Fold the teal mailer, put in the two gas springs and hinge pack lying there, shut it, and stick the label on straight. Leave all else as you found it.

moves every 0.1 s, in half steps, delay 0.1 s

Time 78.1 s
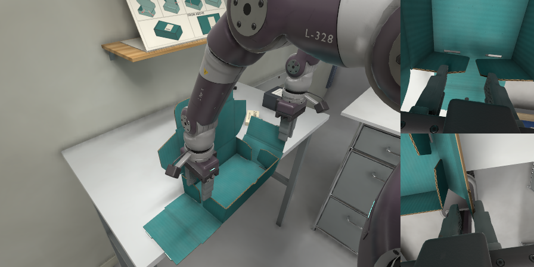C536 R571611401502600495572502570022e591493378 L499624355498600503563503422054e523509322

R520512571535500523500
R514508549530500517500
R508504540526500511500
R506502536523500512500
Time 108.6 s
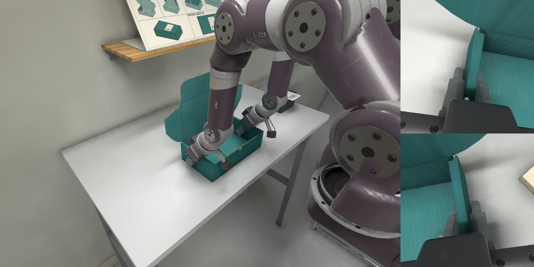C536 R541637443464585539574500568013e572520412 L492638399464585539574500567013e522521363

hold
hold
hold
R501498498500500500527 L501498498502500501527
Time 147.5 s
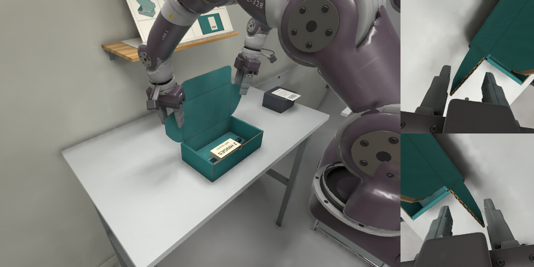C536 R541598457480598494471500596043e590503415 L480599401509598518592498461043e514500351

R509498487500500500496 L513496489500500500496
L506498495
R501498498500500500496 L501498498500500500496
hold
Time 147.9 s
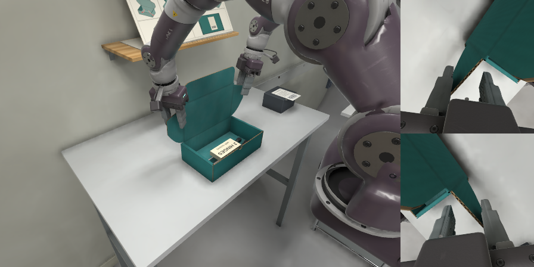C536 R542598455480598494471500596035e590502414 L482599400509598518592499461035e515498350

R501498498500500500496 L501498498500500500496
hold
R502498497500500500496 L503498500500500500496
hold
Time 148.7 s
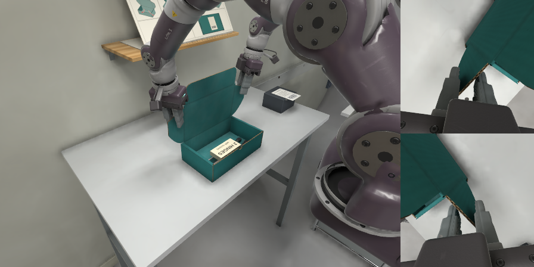C536 R542598455480598495471499596019e590502414 L482599400509598518592498461019e515499350

R501498498500500500496 L501498498500500500496
hold
R502498497500500500496 L501498498502500501496
hold
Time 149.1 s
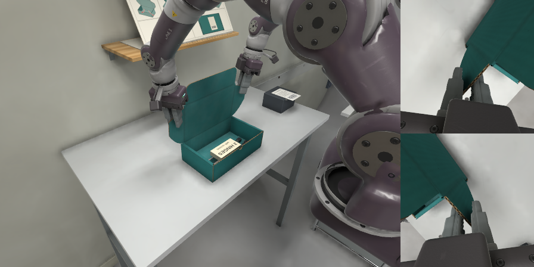C536 R542598455480598495471499596012e590502414 L482599400509598518592499461012e515499350

R502498497500500500497 L502498497500500500497
hold
R503498500500500500497 L501498498500500500497
hold
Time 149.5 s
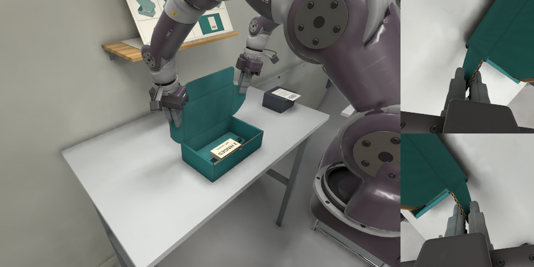C536 R542597455480598495471499596007e590502414 L482598400509598519592499461008e515498350

R503500500500502500497 L501500496500498500497
hold
hold
R503500502
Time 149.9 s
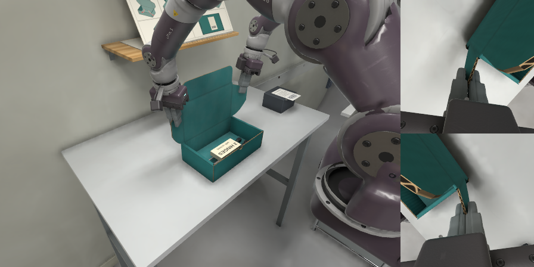C536 R542597454479598494470499596003e590502414 L482598400508598519592499461006e515498350

hold
Re495496506 Le497504500
hold
R503500502500502500505
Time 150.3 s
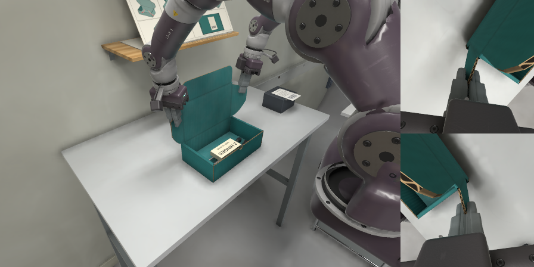C536 R541597454480598494470500595003e590501414 L482598400509598519592499461006e515498350

hold
hold
R507502490502526501500 L512500494500476500500
R510502480503550502500 L523500489503452502500
R513504472504560505500 L531502488505440504500
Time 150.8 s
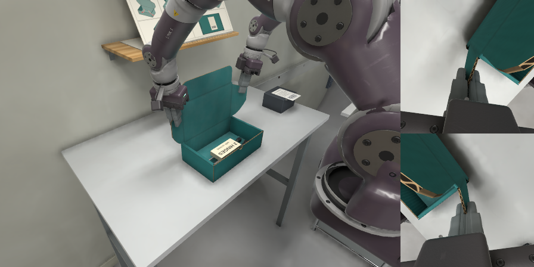C536 R541597454479598495476499597003e590500414 L482598400507598519594500466006e516497350

R510504473505560506500 L533502489508440503500
R507506473504558508500 L530504492509442504500
R506506472503558510500 L531504495512442504500
R504508471503558512500 L531506495514442505500
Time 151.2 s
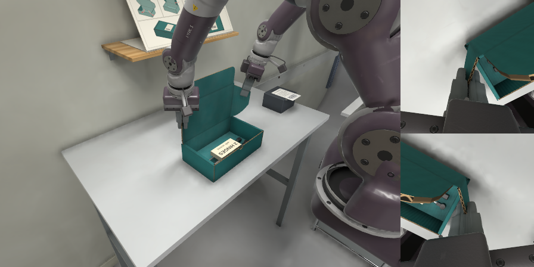C536 R543598448474596510519495598003e592494407 L488599398495597525600504508006e522492348

R504510471505554516500 L530508497516444505500
R503510475505546516500 L528508498516452505500
R502510477504540515500 L526508499518460503500
R501510478504538515500 L523510499518464503500
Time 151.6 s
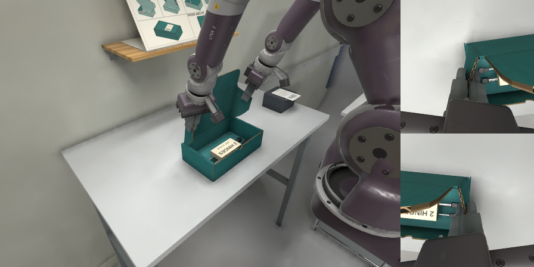C536 R544599443470592525555495584003e592491401 L494600397480593530589504546006e528488349

R503516475509542519500 L525514496522460507500
R505522469517548525505 L529520491529458511500
R516534467529538531500 L530532482537470520500
R524542468534516535500 L528540476543484529500
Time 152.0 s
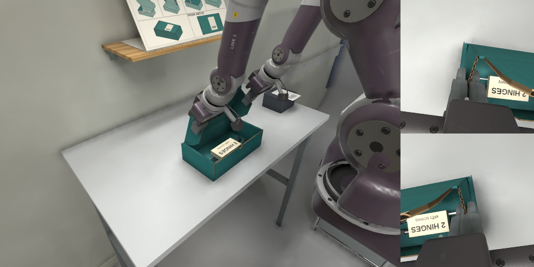C536 R543602438463584541576502565003e589491397 L498603396465585538573499569006e532489352

R526548474538504536500 L525546476544496535500
R521546481541498532510 L518546479540500537500
R517530490527496517508 L511530485524502525500
R508510496513494502509 L506514492509502509505
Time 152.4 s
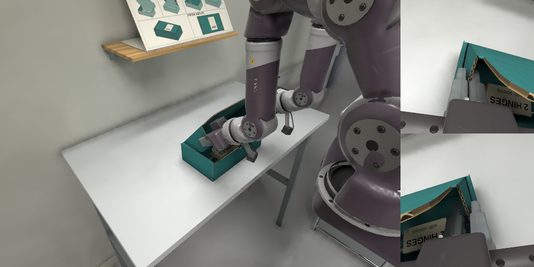C536 R547611433446558562578506562013e583509394 L503611392444559558569494572006e534508362

R506500499508494496500
R511496495505494494500
R534474480502496494500
R558454471500498493496
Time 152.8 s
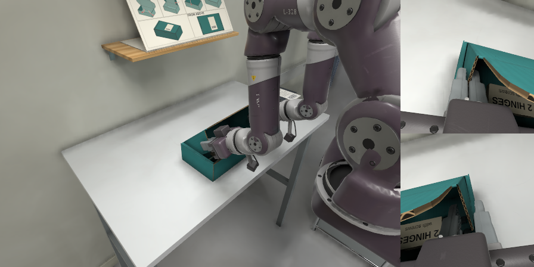C536 R549612432444553563575502566022e583513394 L504613391442554561570494571006e535513363

R576452501493504485500
R579460541487508478496
R570452546482510474500
R557432527481510471496
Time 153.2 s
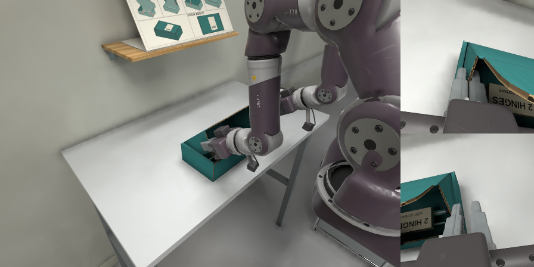C536 R563603433450561561576497565014e593499395 L504613391442555561570494571006e535513363

R538414496482512467500
R521404471482512467497
R500418456482508474500
R486436455481504481497
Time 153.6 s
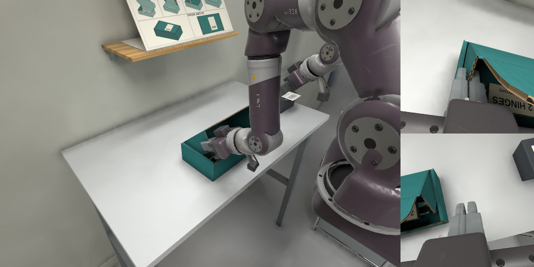C536 R572587434470577556579488560004e606477387 L504613391442555561570494571006e534513363

R479450457483502485500
R456468448483498493500
R427488434481494499500e481498479 Le486506532
R408502426480492503500e471512482
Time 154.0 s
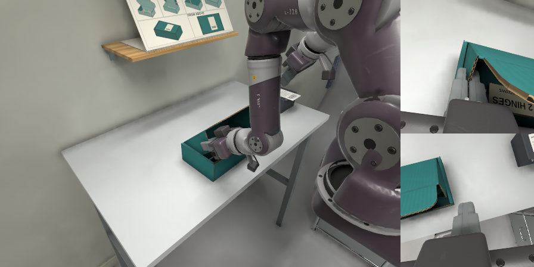C536 R567576425479586547579487560000e608466380 L504613391442555561570494571006e535513363

R404506425482492504500e462516484
R408516433484492505500e448518494
R417528447484492505500
R444524469
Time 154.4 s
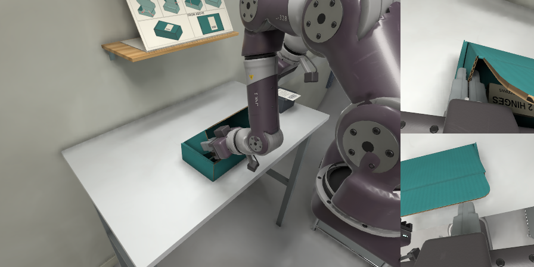C536 R548578411476590535576495565000e600469377 L504613391442555561570494571006e533513367

R473510486
hold
hold
R502512504499496502500
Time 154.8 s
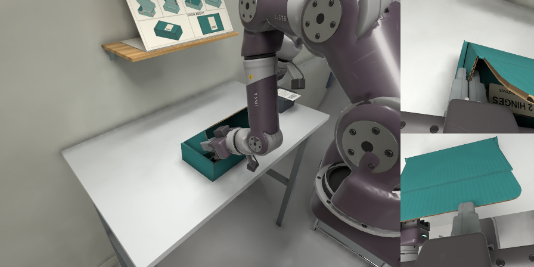C536 R541581407474591531575499566000e594471378 L504613391442555561570494571006e533513367

R500524510499494502500
R504522505504498505500
R508514496509500509500 L501500498500500500510
R509508491 L500500497499500502505
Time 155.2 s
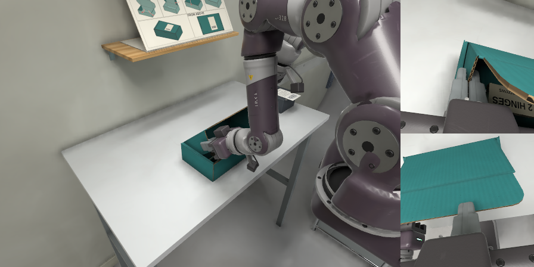C536 R541585408472591530573500568000e593474379 L504613391442555561570494571006e533513367

L500498497498502503512
L498498496496504505500
L500496493496504505500
L518478469495504504500
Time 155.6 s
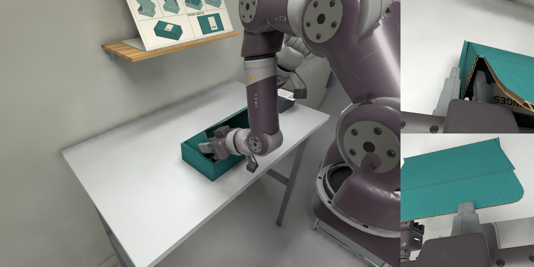C536 R542586407469589533573500568000e594475378 L503613391442555561571497570022e532514367

L531460444
R501500498 L503464425499502502500
L459482428496502499500
L424502455478504489497
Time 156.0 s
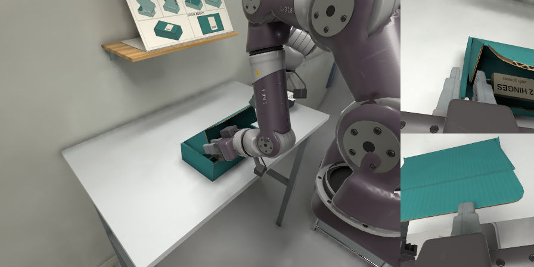C536 R542586407469589533573500568000e594475378 L505607379443555560573500569022e526509359

R498500499500500500500 L412512488460508481500
L419514523449514475496
L433512548446520476500
L441514564446526476496
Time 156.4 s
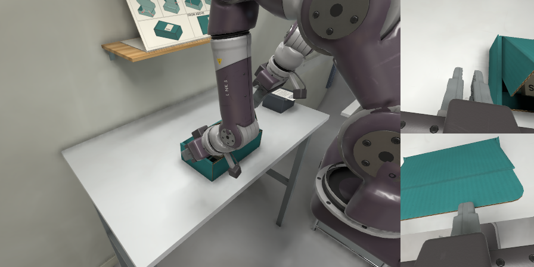C536 R542586407469589533573500568000e595475378 L490610377453574549577507563015e517498349

L443516565446532473500
L443518565445538470497
L448518561450544471500
L468516561463556483497
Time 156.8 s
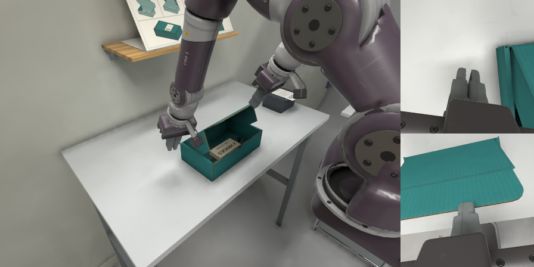C536 R542586407469589533573500568000e595475378 L476613391477595523591512540006e514499352

L490512557476564495500
L515512558486566502500
L532514561491562506500
L548516563494558505500
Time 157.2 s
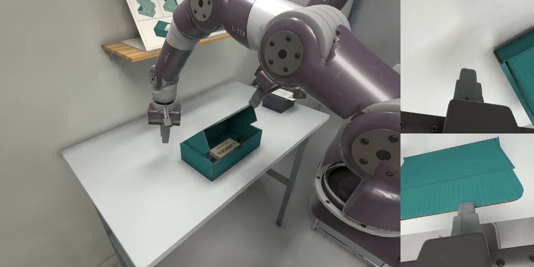C536 R542586407469589533573500568000e595475378 L472617404491599509599509495000e511512360

L560516564495554506500
L567516564498554506500
L567518564498554506500
L567518564498552506500
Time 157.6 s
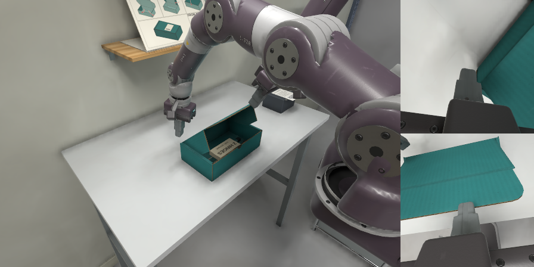C536 R542586407469589533573500568000e595475378 L484620417491599509589512456000e518518368

L568520562498546506500
L572528557498530503500
L573534549499516502500
L557536527
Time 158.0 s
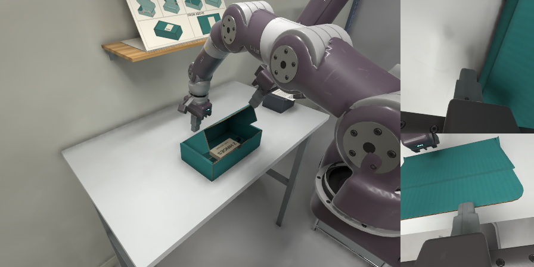C536 R542586407469589533573500568000e595475378 L498625430490599509570513430000e527526375

L538534506
L518522496
hold
hold
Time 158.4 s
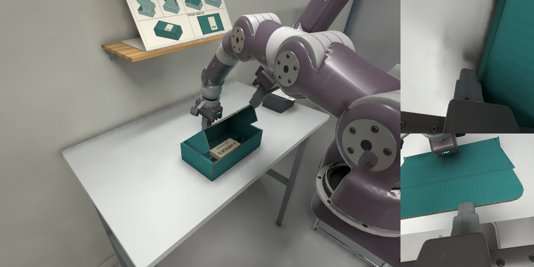C536 R542586407469589533573500568000e595475378 L506631434490599510568514428000e532530378

hold
R506518495509500509500 L506512492
R515534486520500517500 L507508490
R513542485519500519500e515554479
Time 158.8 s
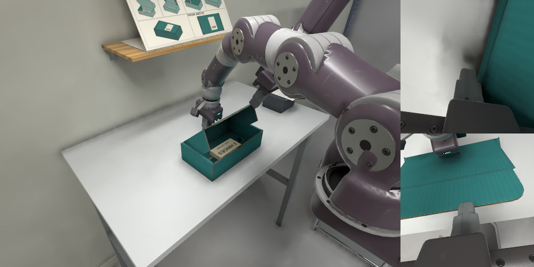C536 R543587407467588535573500568000e596477377 L506631435490599510567514428000e532531378

R506538492514500515500e494540491 Le499500502
R500536497511500513500e484536495 L505508494e502496501
R496536502510500510500e475536497
R495546504510500507500 L505512494
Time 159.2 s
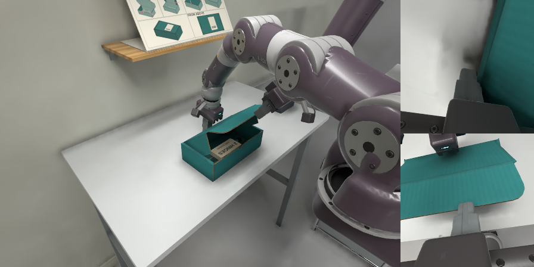C536 R546594403458579544573501568000e598485373 L506631434490599510568514428000e531531378

R494558505506498505500 L504514495
R491562509 L503516492500500500500
R489558512498500499500 L503516492502498501500
R485546514492500494500 L499512494506498505500
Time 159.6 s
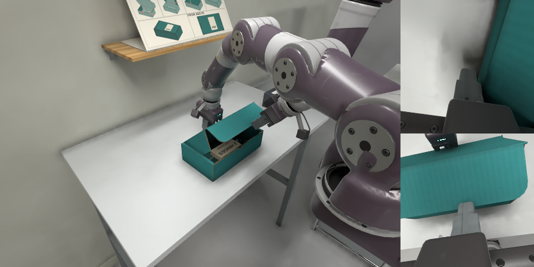C536 R545605404455576547573500569000e591495373 L506633435490599510567514428000e531532379

R483534517490500490500 L498510496510500510500
R480524520491500491500 L497506498512500514500
R476520522 L496506499515498513500
R477518521 L496506499518498516500
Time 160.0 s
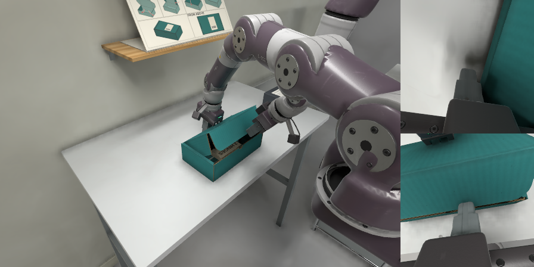C536 R542613408460581543573500568000e586501377 L505633435485598515567521429000e532530379

R484516515 L493504500519500519500
R492516507 L492504501519500519500
R498512499 L493508502517500515500
R502508494 L495514504511500508500
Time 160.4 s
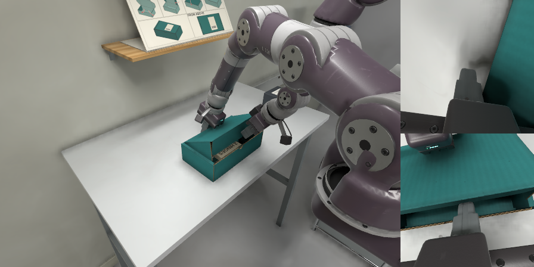C536 R539617411460581542573500568000e583505380 L504633436475593526564536432000e534526378

R503504492 L495520504
L493522502
hold
hold
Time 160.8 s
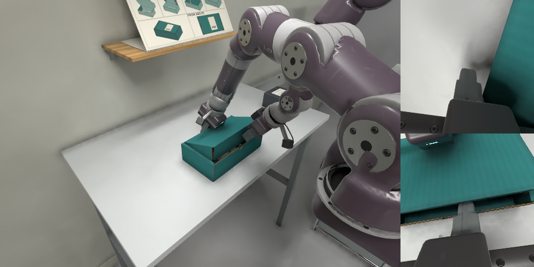C536 R540619409460581542573500568000e583506379 L504633437472591530563541433000e535527378

R496498502
R497496500
R507476490
R518452479
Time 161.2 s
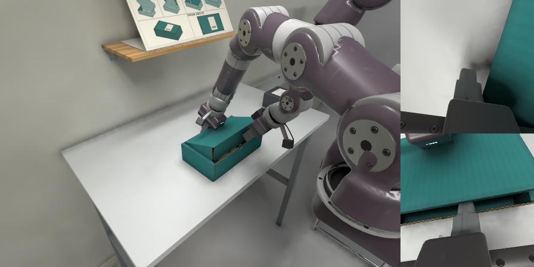C536 R540619409460581542573500568000e583506379 L504634437473592530563540433000e534527378

R505438486500500500500
R481438506497500498500
R454462529495500496500
R442492542494500495500
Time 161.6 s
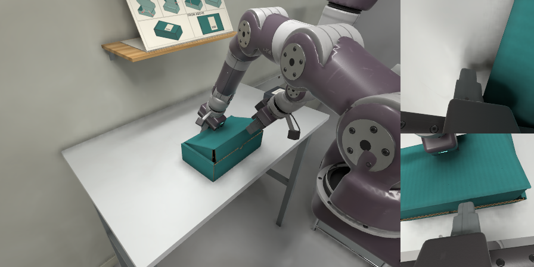C536 R541608407460582542573501569000e587496377 L504634437472591530563541433000e534528378

R460516531 L496506499
R489528509 L497496498
R506532492 L496470499496498499500
R509532487 L496440499487498491500
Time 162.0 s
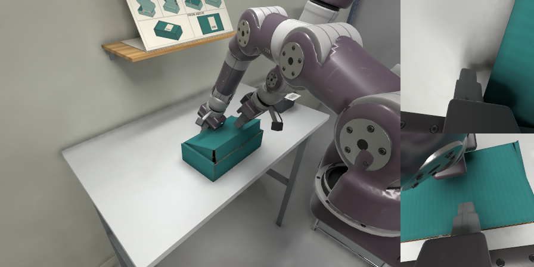C536 R533610414462584539573501568000e582498382 L504634437472592529563540433000e535527378

R510536490 L497422500483500483500
R508542493 L503422500481500479500
R504538495 L503444500486500485500
R502530497 L501474498493500492500
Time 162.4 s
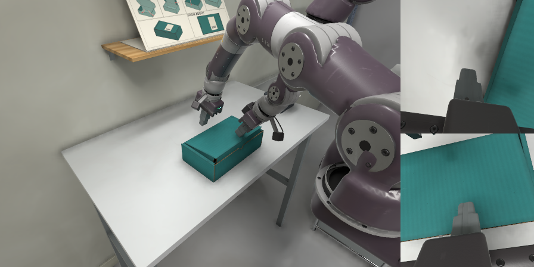C536 R534619412462584539573501568000e579506382 L503619437483597517567525430000e533519376

R501518498
hold
hold
R519460504499504502500 L506494495504484498507
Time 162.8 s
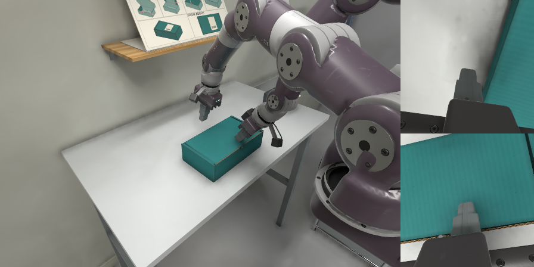C536 R534622412462584539573501569000e579508382 L503618437485598516567522429000e532519376

R538426516496508505509 L513490492506466495508
R559432538492518514500 L518486489508458493500
R576466563487528521510 L518486489508458493504
R583488576484534525500 L515488489506458492500
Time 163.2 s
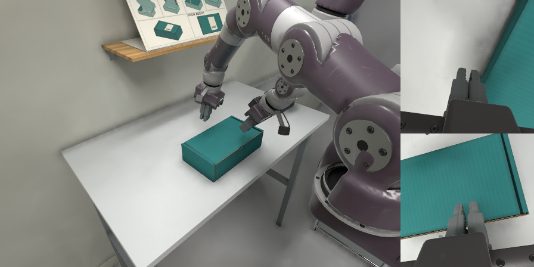C536 R541612415460583539577506564008e588499383 L505616436484597516580522444006e534516376

R583494580484536528506e569506538 L514488491506458492500
R583496580484538528500e544498552 L513490489506458492500e504490501
R582496577484538528508e539498558 L513488489506458492505
R583496576486536527500e545504557 L514490488506458492500
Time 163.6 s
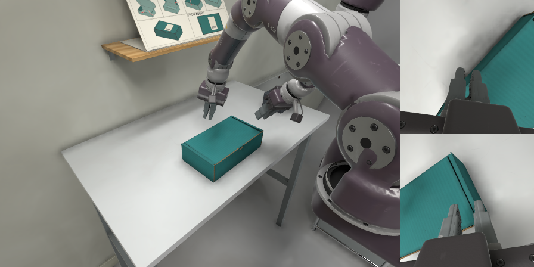C536 R558610431455580540586529541022e602499391 L508614434485597516594520472010e535512375

R583494576486536527506e548502560 L515486489508458493503e504488498
R586496575484538528500 L517488487508458493500
R585496577484538528508 L515488486506458492503
R584494579484538528500 L514486488506460492500
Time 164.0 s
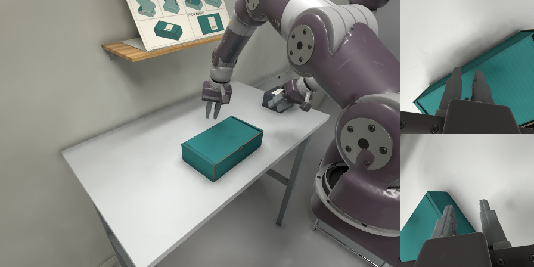C536 R574610447450575543586549514036e612500404 L511612432485597516599515503018e537509374

R584494579484538528506 L514488488506458492503
R584494579486538527500 L514490488506458495500
R585494577486536527507 L514488488506458495503
R587494578484536528500 L515488486506458492500
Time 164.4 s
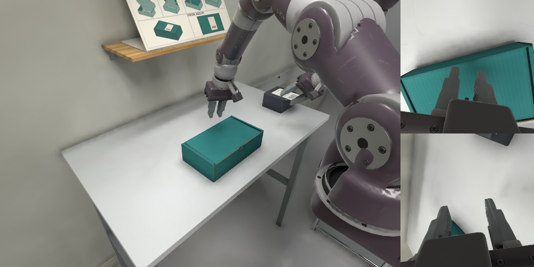C536 R591609463447570548574566486050e625502416 L514609431484597516594510533024e539505372

R585496577483536527507 L514488488506460492503
R583494576484538525500 L514490488506460492500
R580494571487536525500 L513488489508460493500
R550496544493522517500 L507492490504474495500
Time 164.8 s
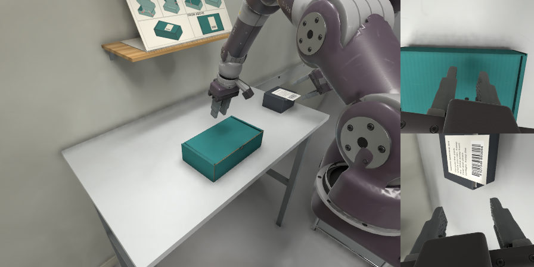C536 R609609480447566553553575460064e637506424 L517607429484597516580503560030e540502371

R520496517
hold
R498496496501502498500
L500498497
